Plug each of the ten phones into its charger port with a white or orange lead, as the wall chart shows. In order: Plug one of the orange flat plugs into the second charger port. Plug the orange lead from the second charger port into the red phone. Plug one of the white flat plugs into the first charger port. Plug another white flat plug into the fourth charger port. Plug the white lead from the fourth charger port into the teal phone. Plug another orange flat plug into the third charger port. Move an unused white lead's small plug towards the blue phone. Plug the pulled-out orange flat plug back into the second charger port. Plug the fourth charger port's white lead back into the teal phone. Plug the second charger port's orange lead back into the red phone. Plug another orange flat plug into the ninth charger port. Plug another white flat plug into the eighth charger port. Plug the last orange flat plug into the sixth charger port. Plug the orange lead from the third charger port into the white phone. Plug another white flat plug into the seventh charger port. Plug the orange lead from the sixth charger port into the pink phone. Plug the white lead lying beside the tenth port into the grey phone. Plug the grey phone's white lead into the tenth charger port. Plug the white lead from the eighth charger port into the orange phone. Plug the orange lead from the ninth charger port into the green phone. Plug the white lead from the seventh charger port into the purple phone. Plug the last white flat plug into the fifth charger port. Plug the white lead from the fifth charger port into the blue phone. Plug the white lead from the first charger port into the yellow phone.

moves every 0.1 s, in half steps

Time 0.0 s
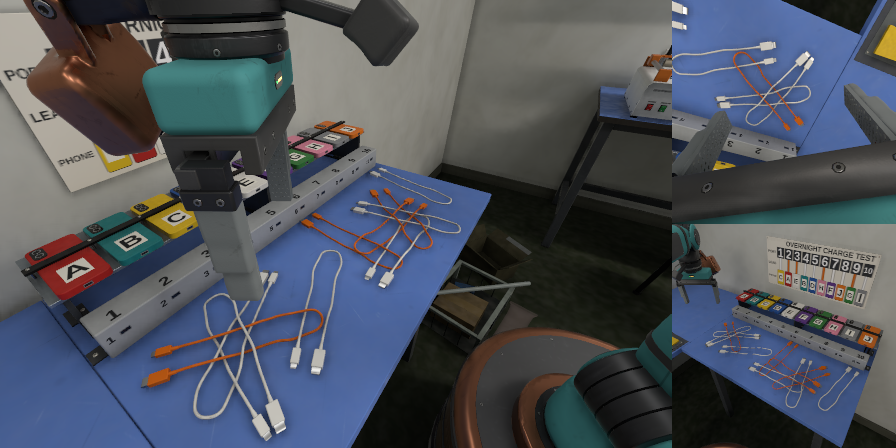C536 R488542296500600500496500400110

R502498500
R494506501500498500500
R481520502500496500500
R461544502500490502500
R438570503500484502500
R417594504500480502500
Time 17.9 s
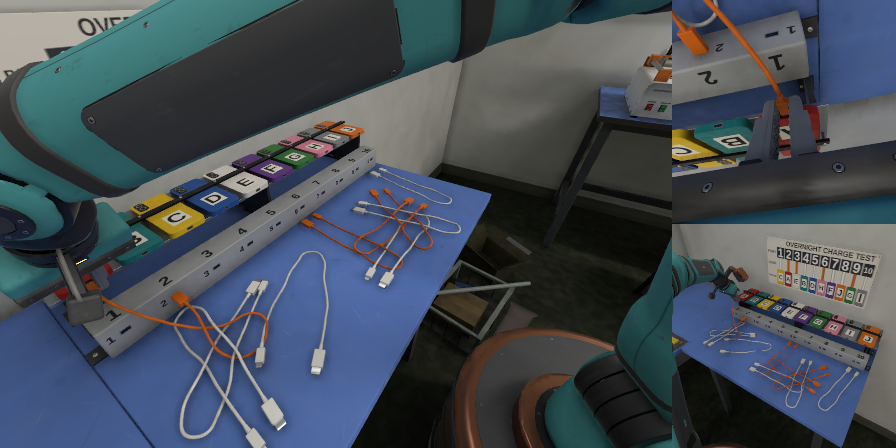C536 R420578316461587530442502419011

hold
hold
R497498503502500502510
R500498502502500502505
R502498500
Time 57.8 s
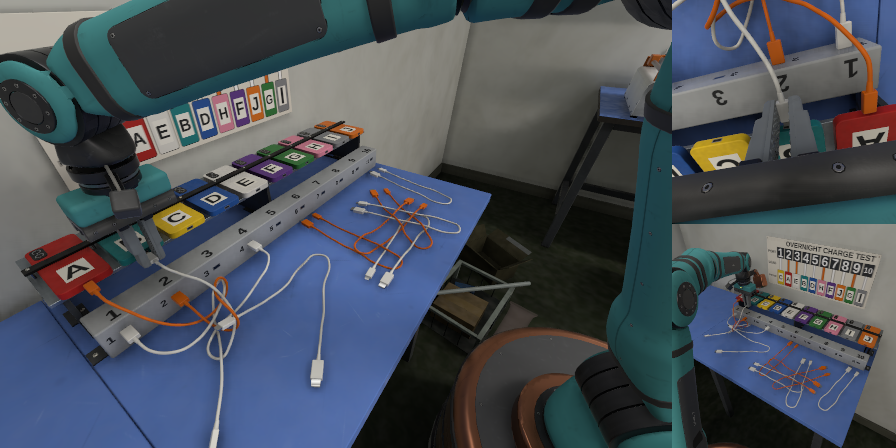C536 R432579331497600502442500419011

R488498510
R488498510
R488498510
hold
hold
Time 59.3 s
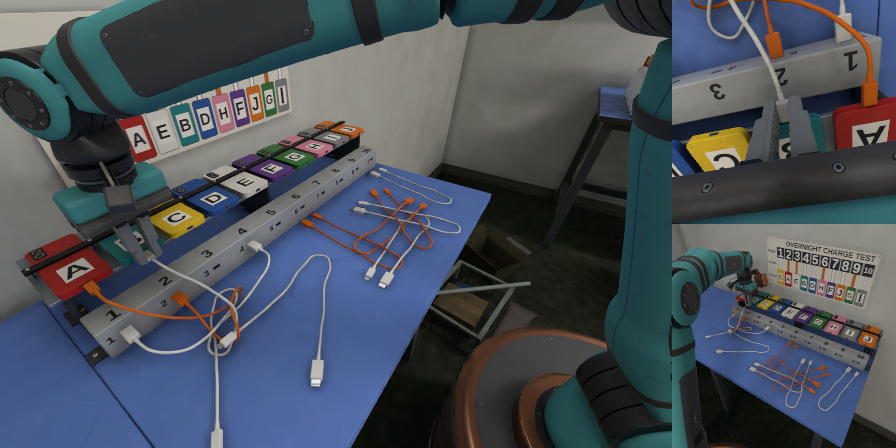C536 R431579332498600502442500419011

hold
hold
hold
hold
hold
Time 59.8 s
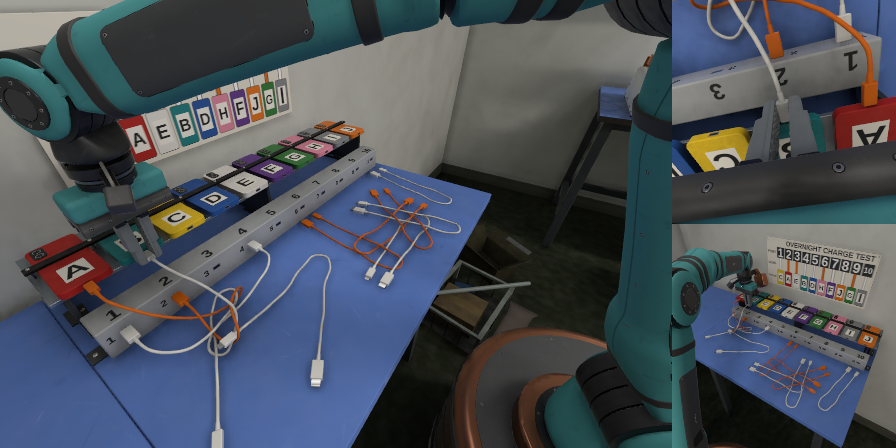C536 R431579332498600502442500419011

hold
hold
hold
hold
hold
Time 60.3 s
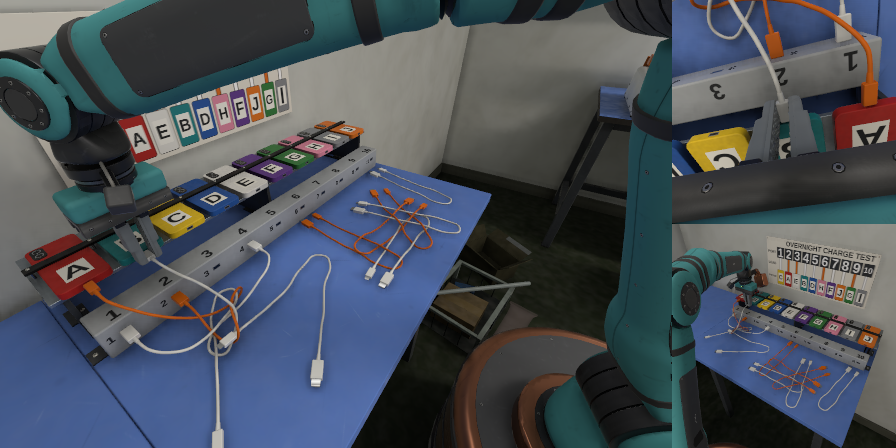C536 R431579332498600502442500419011

hold
hold
hold
hold
R495498503502500502510
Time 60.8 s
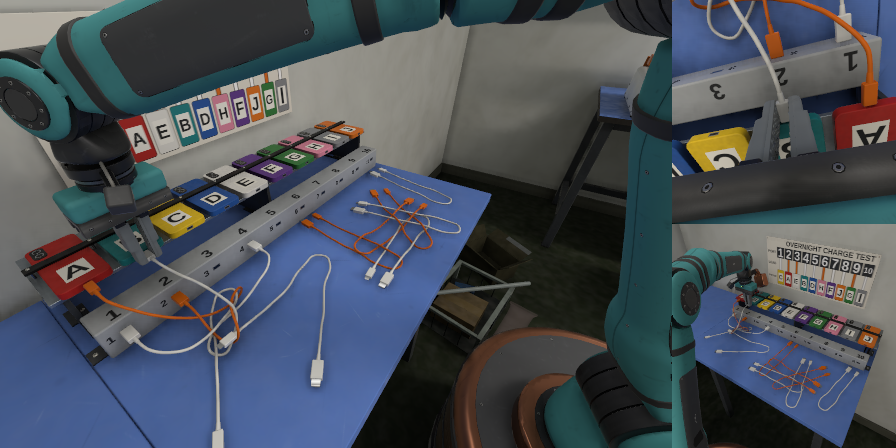C536 R431579332498600502442500419011

R498498502502500502505
R500498500
R507492497
R509476498
R513462505502500502509
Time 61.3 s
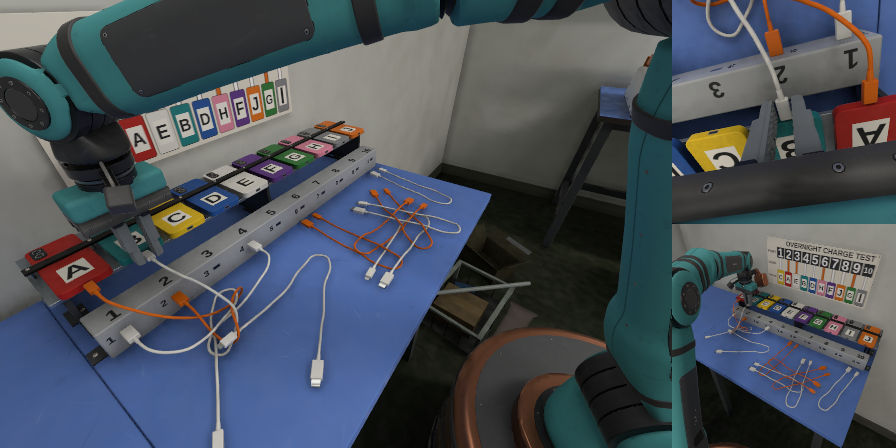C536 R431579332498600502442500419016

R537464527505502507500
R566478554509504514500
R599502581514508520500
R619520598518508522500
R631534609519508525500
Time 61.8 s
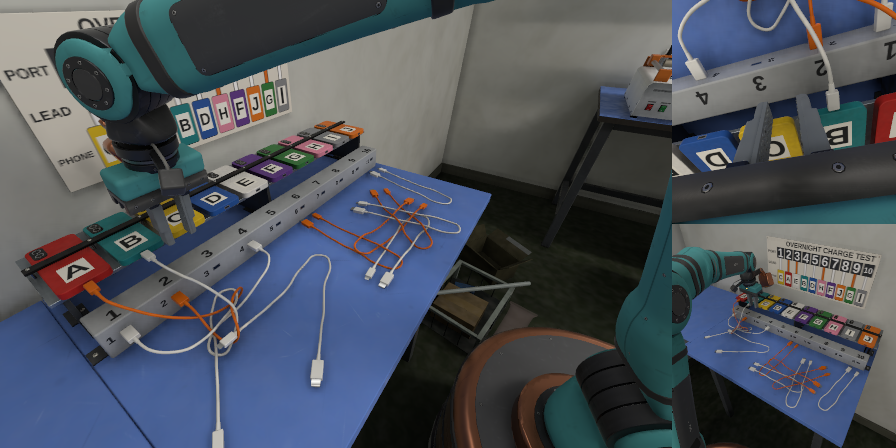C536 R443576342489599508440500420025

R635540612521508525500
R639542613521508525500
R639542613521510525500
R639542613523510526500
R637540610523510524500
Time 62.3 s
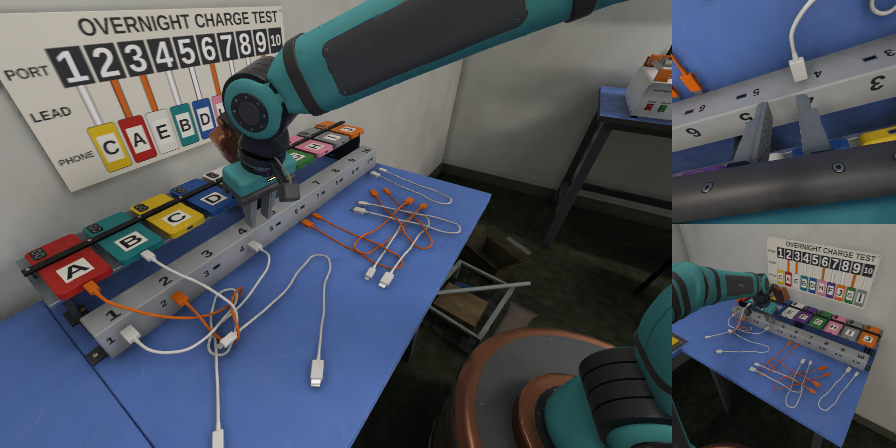C536 R468584363474594521435499424025

R627538602522508521500
R611538588518506518500
R582536565513504513500
R554534543510504508500
R528526523
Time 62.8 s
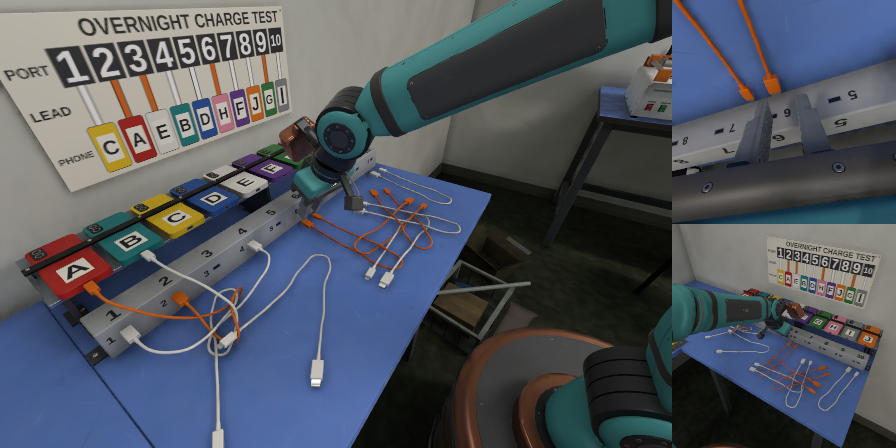C536 R487592379464588532432499426025

hold
hold
hold
hold
hold
R497508503498500500500
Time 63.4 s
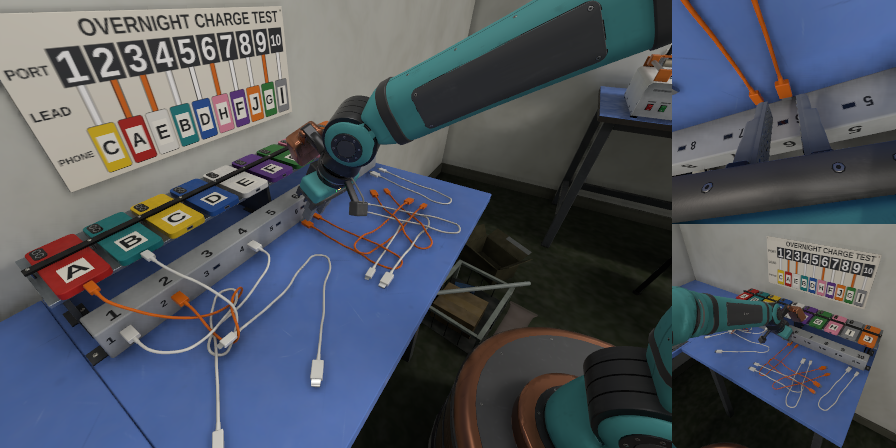C536 R488594381464587534432500427025

R492522508
R487534513
R486540515498502500500
R487536513
R489530512
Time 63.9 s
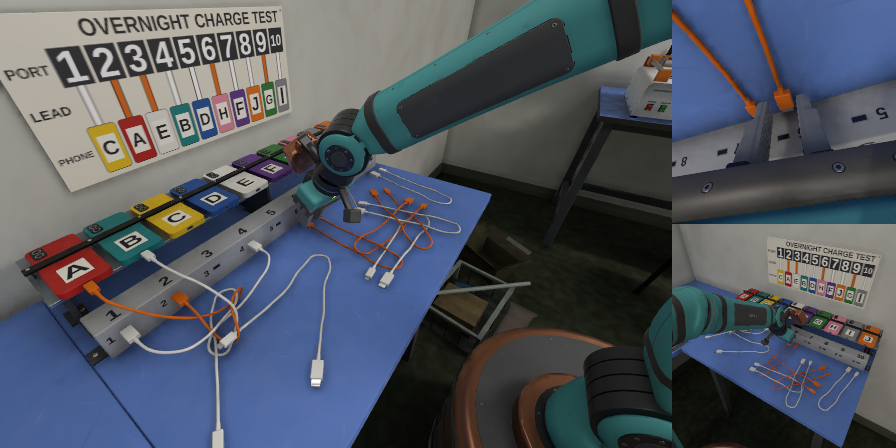C536 R486600383465588533431500428025

R492520507500500500500
hold
R500502500
R502498498500500500475
hold
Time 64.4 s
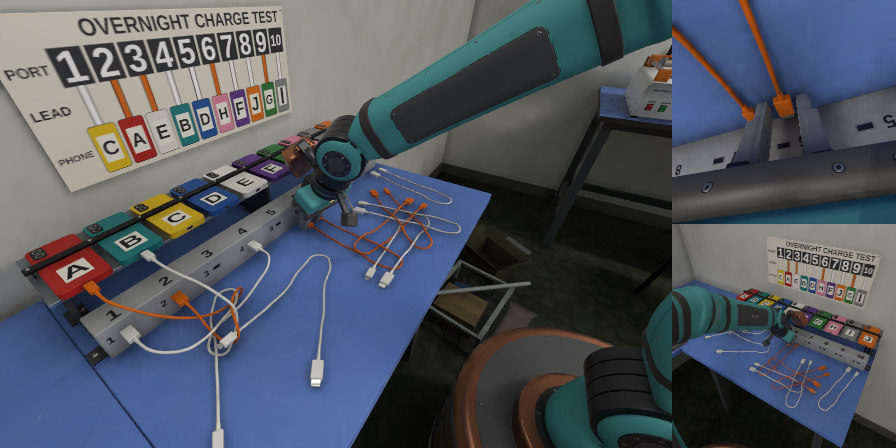C536 R485602384465588533431500427016

hold
hold
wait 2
R510484494
R515466487
R511438478
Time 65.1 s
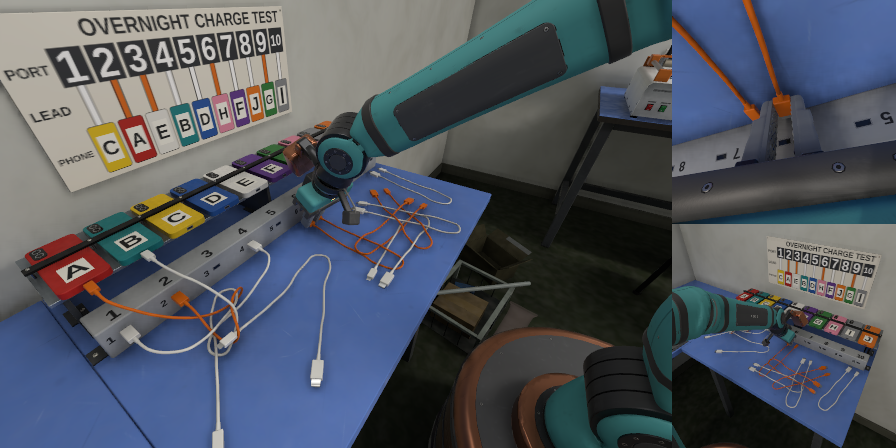C536 R486600383465588533431500428015

R495418466500498500500
R462426438500494500500
R433444407500490500500
R410468380500488500500
R399482367500486500500
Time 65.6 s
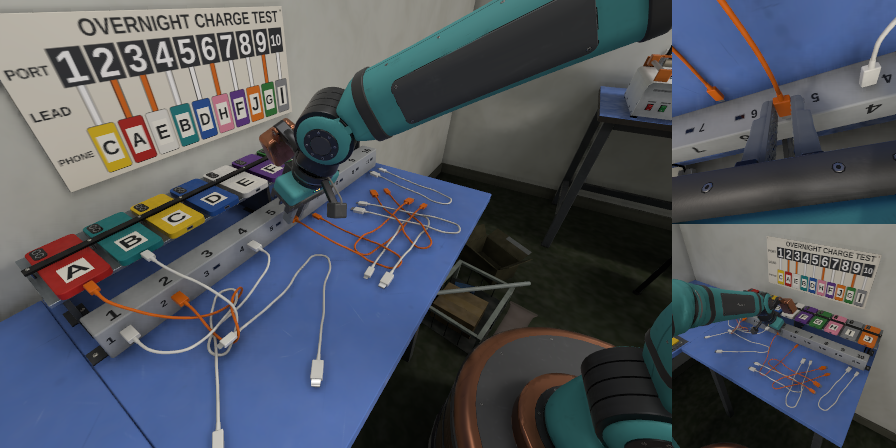C536 R477589369464588532434500425015

R394490360500486502500
R396492360500486502500
R400498367500488502500
R412502382500488502500
R434514411
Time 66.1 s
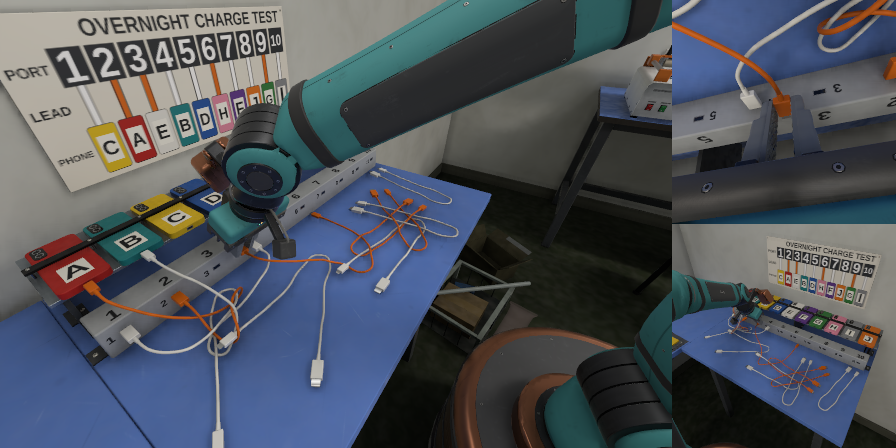C536 R458589345461587529441501420015

R456526441
R478534469
R491536484
R497526493
R500514498500498500500
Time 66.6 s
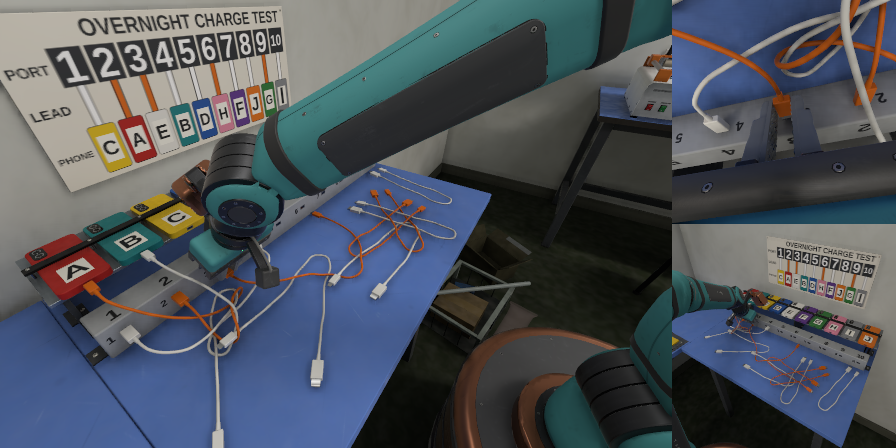C536 R454595339460587528442500419015

hold
hold
hold
hold
hold
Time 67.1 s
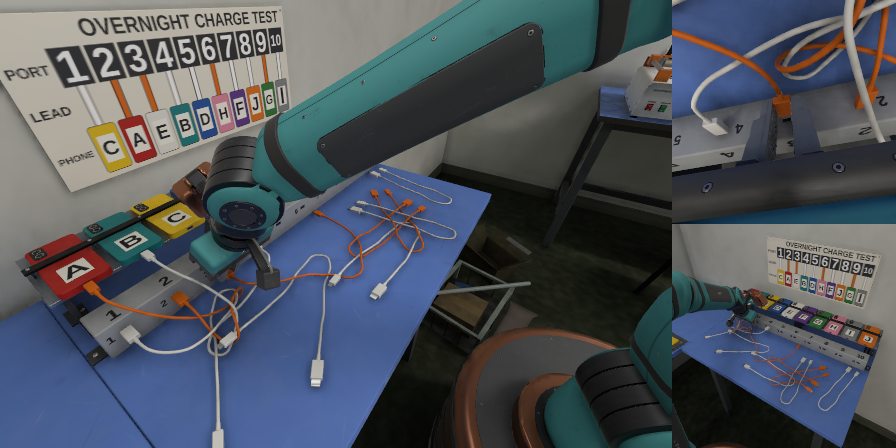C536 R454595339460587528443500418015

hold
hold
hold
hold
hold
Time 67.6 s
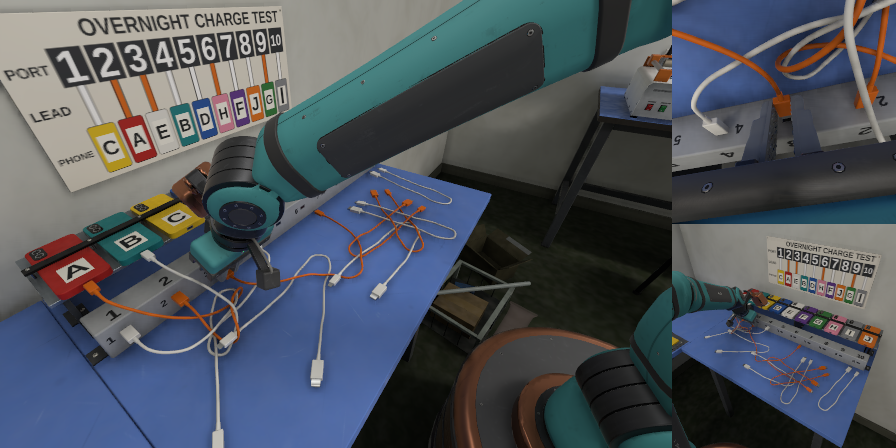C536 R454595339460587528443500418015

hold
R502496498500502500500
R502496498498504500500
R500496500
R495496503
R492496507
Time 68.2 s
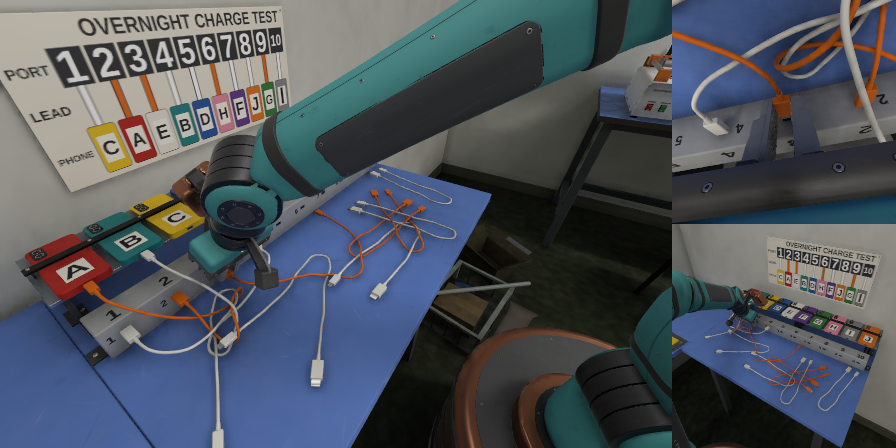C536 R454595339461588528441500419015

R490496508
R488498510
R487498511500500500500
R487498511
hold
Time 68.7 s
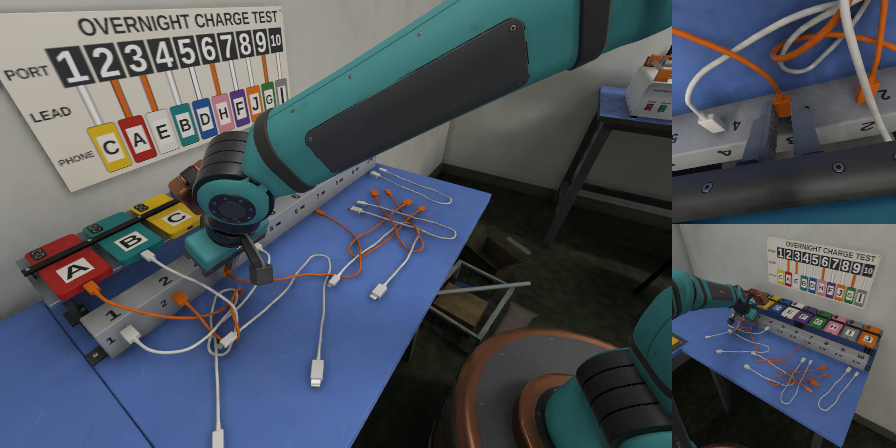C536 R452595340462589527441500419015

hold
R495498505
hold
hold
R498498502502500502510
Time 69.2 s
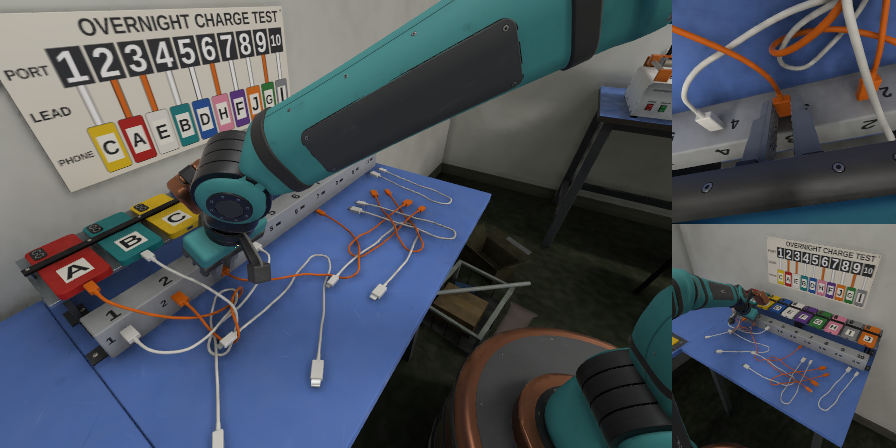C536 R451595341462588527441500419015

R500498502502500502506
R502498498
R507492497
R505478495
R505460495500496498500
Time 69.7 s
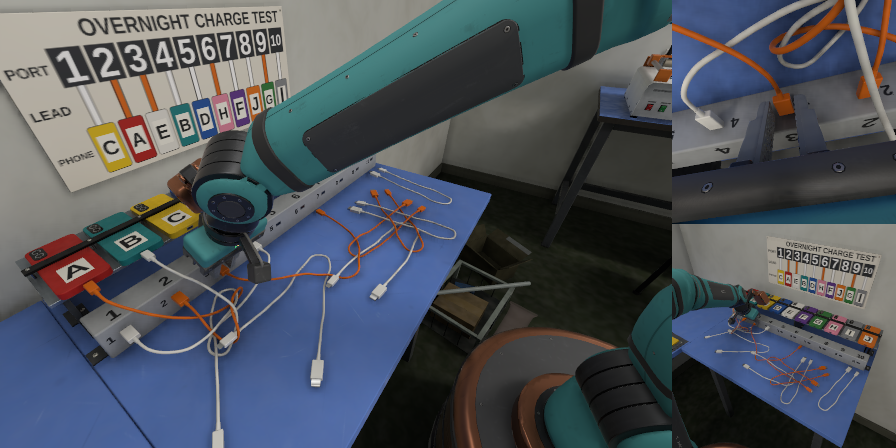C536 R451594341461588528441499419021

R506442483499476496500
R511432470498450491500
R516434454498426489500
R521440443499410487500
R525452436499400485500
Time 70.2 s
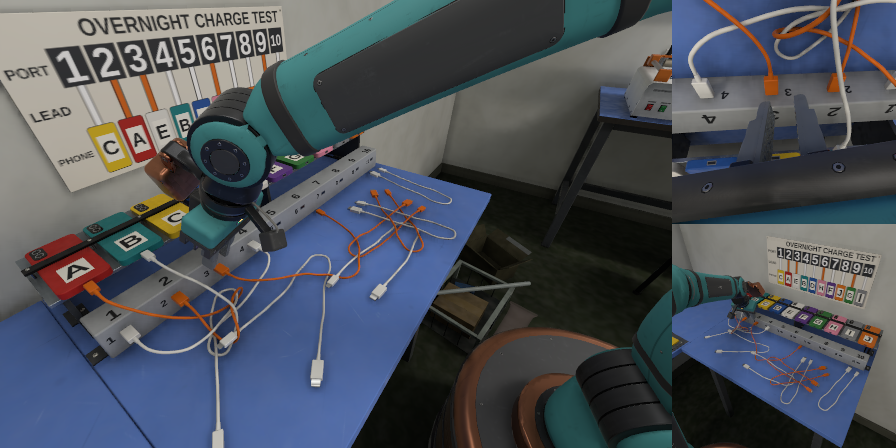C536 R453584336460590515468502405021

R528462428502394484500
R531478425503390484500
R536494422505388485500
R536512422507386485500
R537524424509388486500
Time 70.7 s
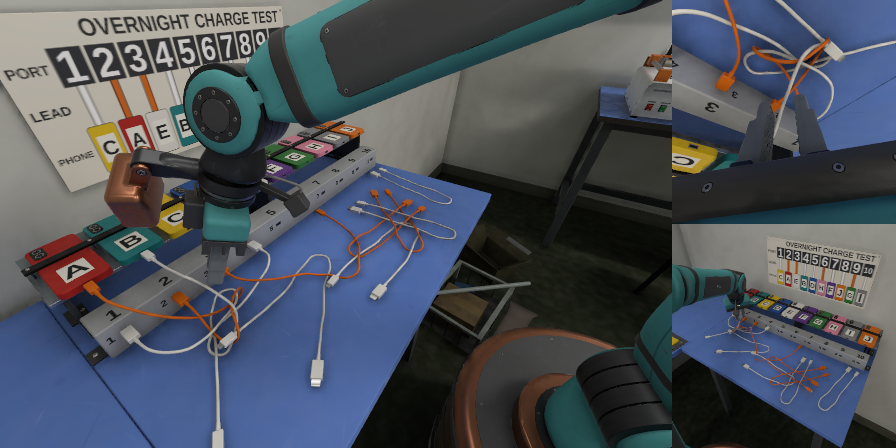C536 R459580322467594492538505408021

R534530432509396488500
R531534441508408490500
R524536458508430493500
R516538473505454497500
R509530486
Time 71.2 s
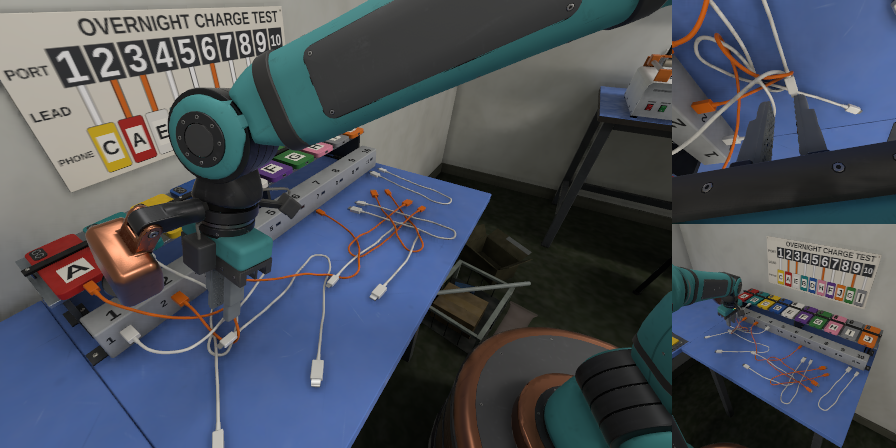C536 R464586312481597483582506443021

hold
hold
hold
hold
R497512493499500496500
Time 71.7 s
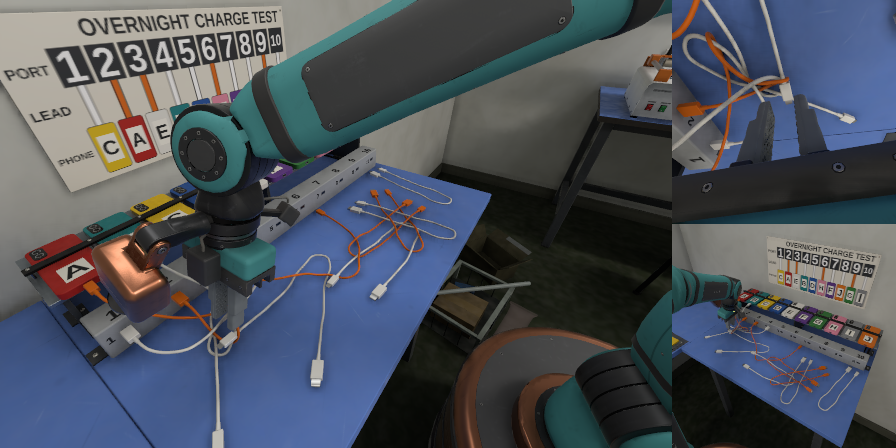C536 R464589311482597482584506446021

R493524486496498491500
R491538484496498489500
R493544486496498491500
R498540491497498493500
R502536498
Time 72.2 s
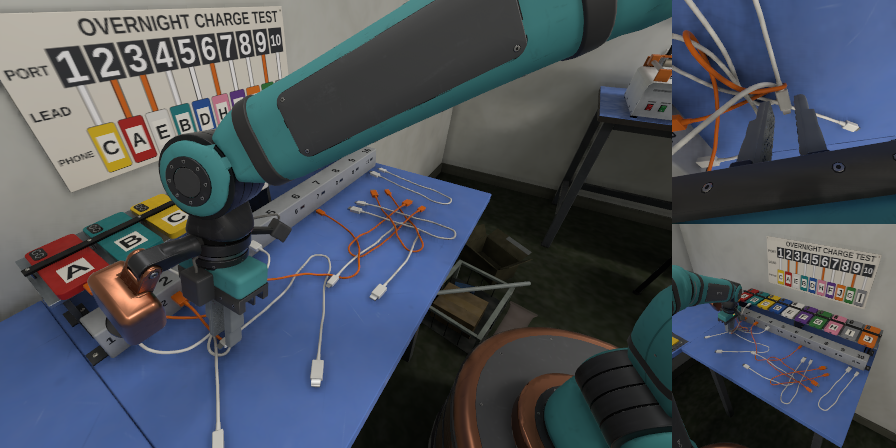C536 R463596308487597480585500447021

R502524500
hold
hold
R502498500500500500479
hold
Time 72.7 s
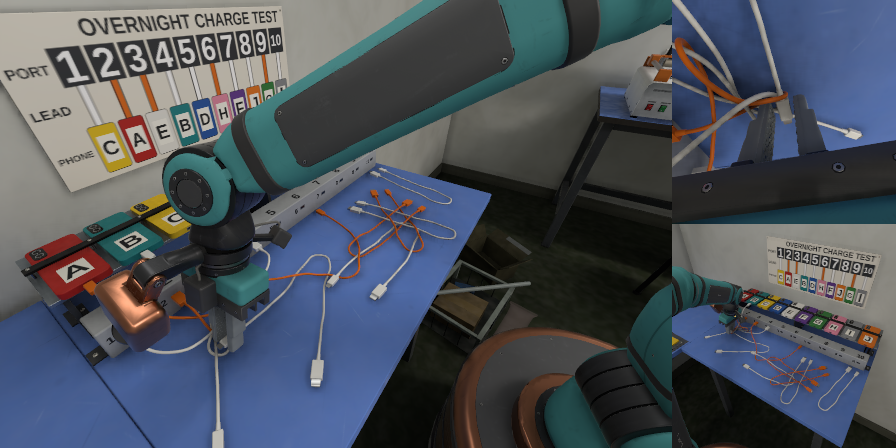C536 R463599309488597480585499447012

hold
hold
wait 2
R495492485
R489484467
R484470451
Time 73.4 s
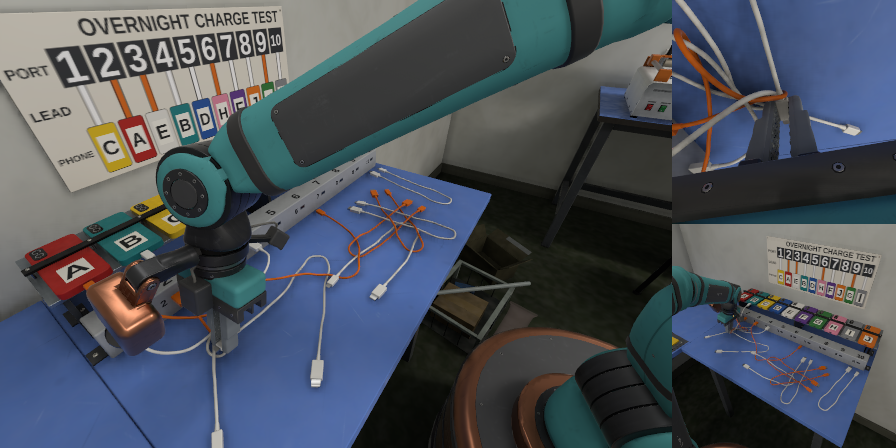C536 R462598306488597480585499447011

R485456447500502500500
R500436471502514500500
R521422505505532497500
R550430550508560493500
R567452587510584490500
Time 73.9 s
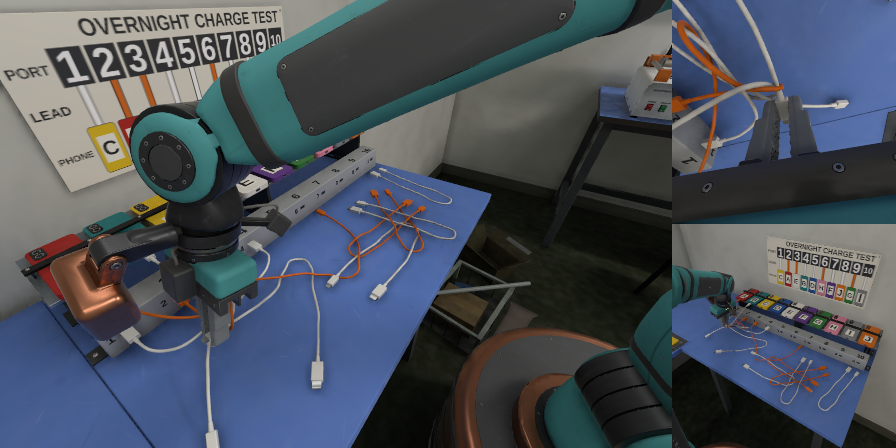C536 R464586305487598484574499433011

R554470615514600485500
R528476633512610482500
R499474643511614478500
R479472651509614477500
R468470653507614477500
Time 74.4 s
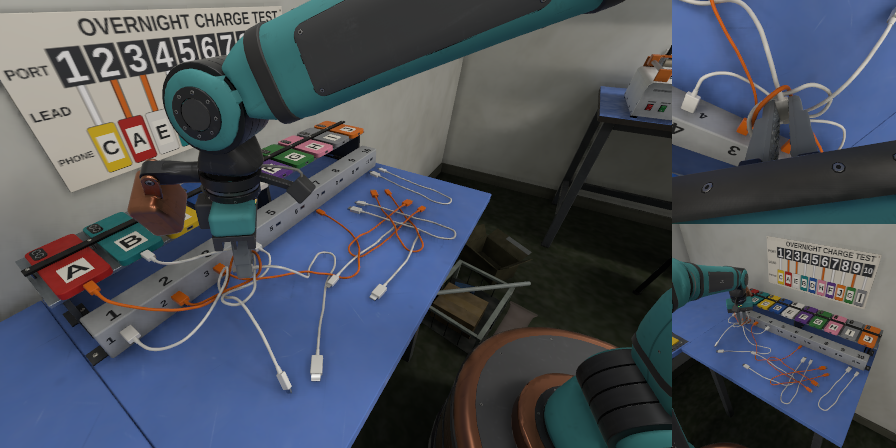C536 R467582330493600498512499401011

R464468652503614476500
R466470644501610478500
R466474634498602479500
R469488610498580483500
R471504584499556487500
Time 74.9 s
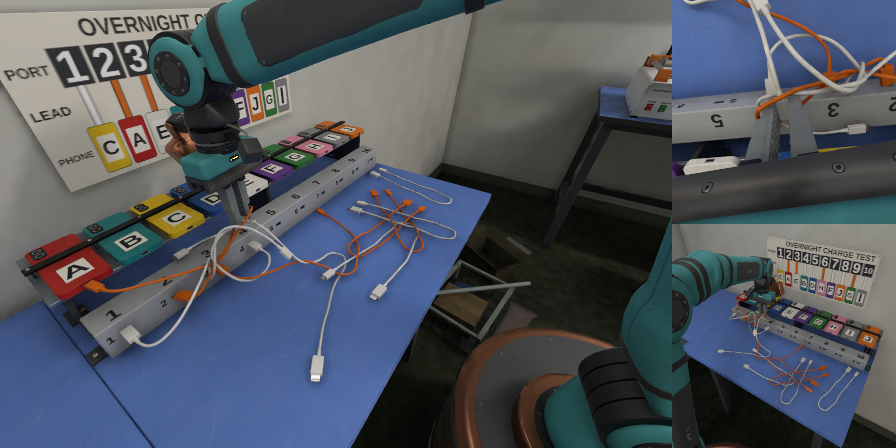C536 R460578354505600497449500414011

R472510561500532492500
R470510541
R478506526
hold
hold
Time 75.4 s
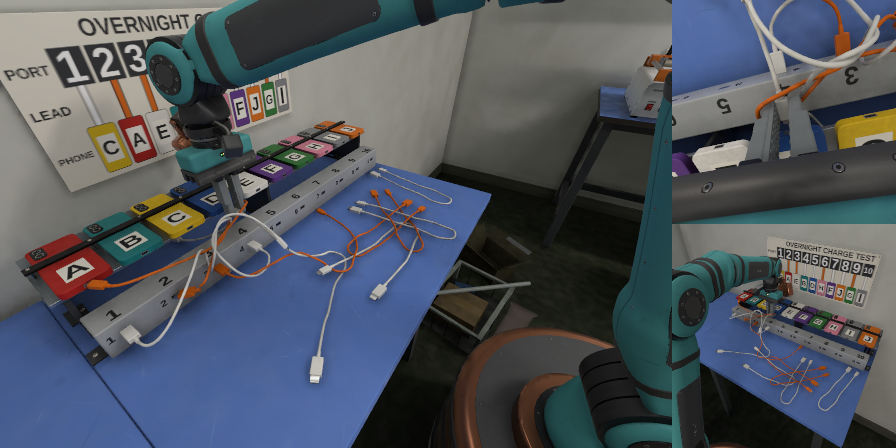C536 R456580361507600496440501420011

hold
hold
hold
hold
hold
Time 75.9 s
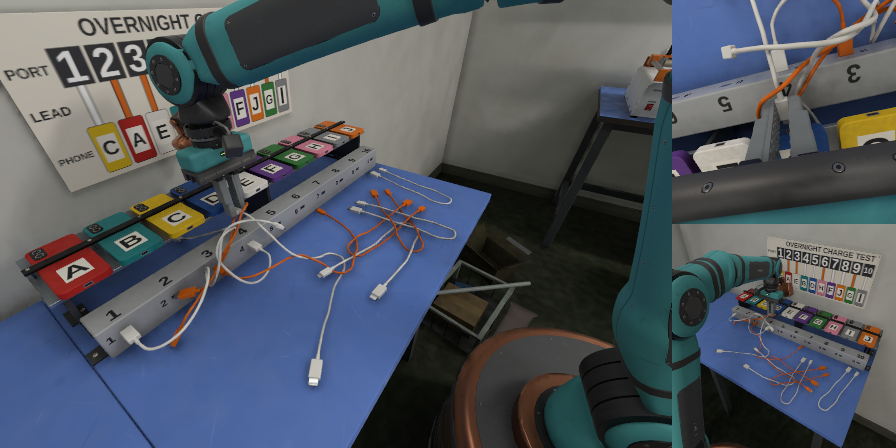C536 R456580362507600496440501420011

R501498496
hold
hold
hold
hold
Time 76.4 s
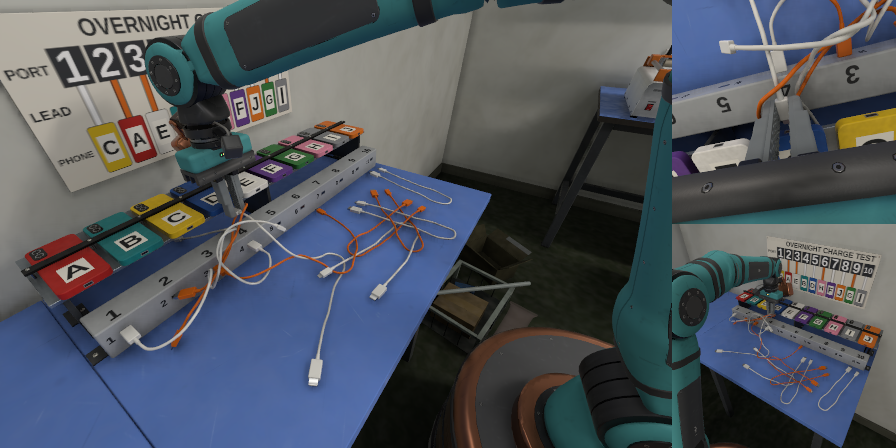C536 R456580361507600496440501420011

hold
hold
hold
hold
hold
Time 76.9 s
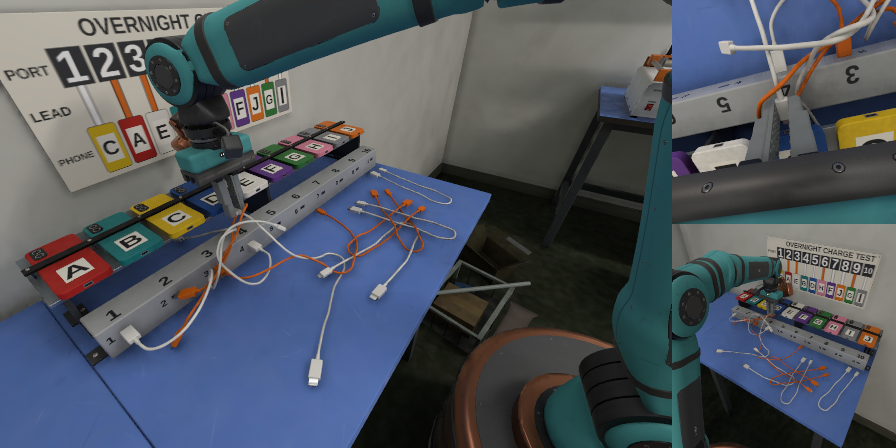C536 R456580361507600496440501420011

hold
hold
hold
hold
hold
hold
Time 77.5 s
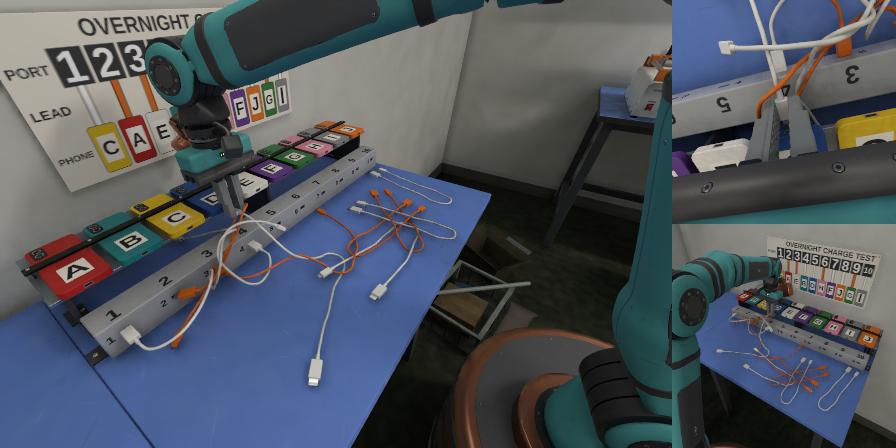C536 R456580361507600496440501420011

hold
hold
hold
hold
hold
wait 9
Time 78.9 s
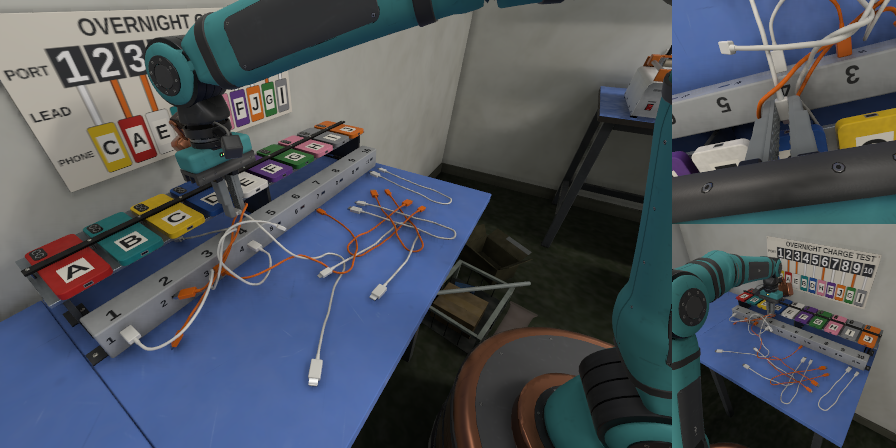C536 R456580361507600496440501420011

hold
hold
hold
hold
hold
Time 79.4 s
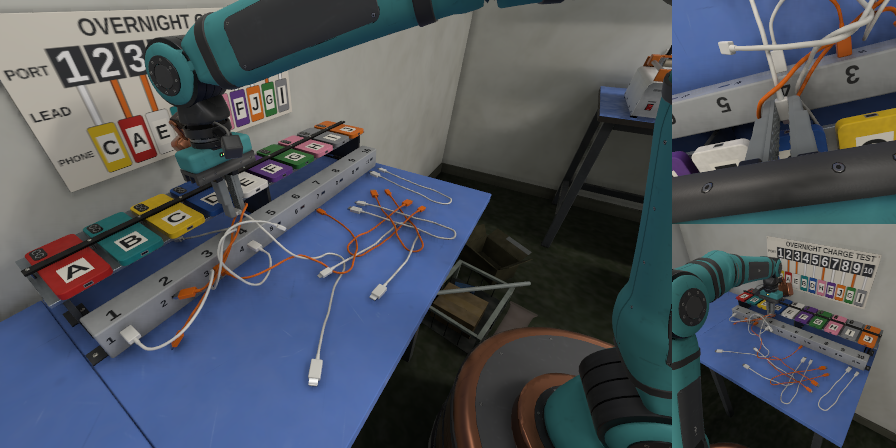C536 R456580361507600496440501420011

hold
hold
hold
hold
hold
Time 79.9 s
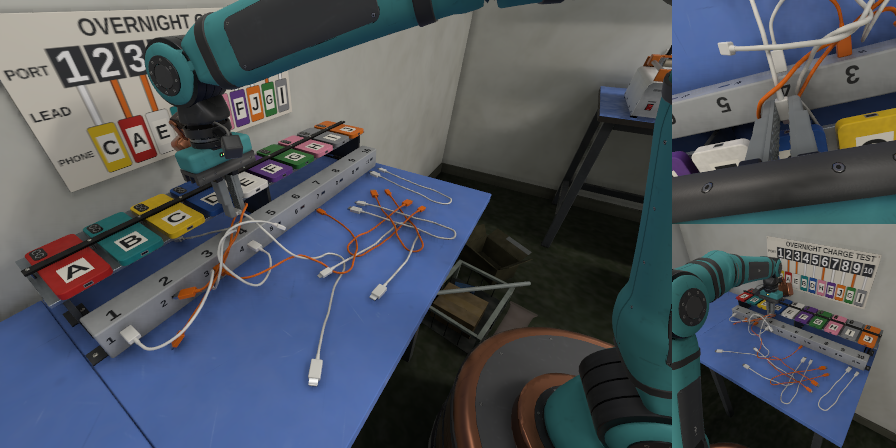C536 R456580361507600496440501420011

hold
hold
hold
hold
hold
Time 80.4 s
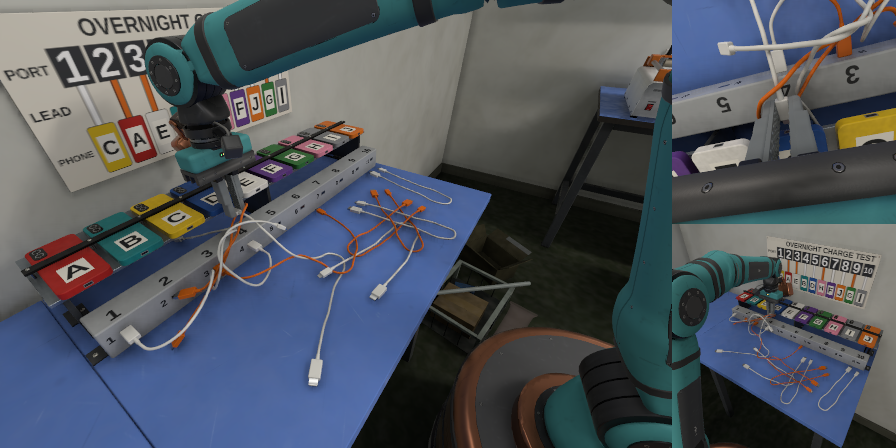C536 R456580361507600496440501420011

hold
hold
hold
hold
hold
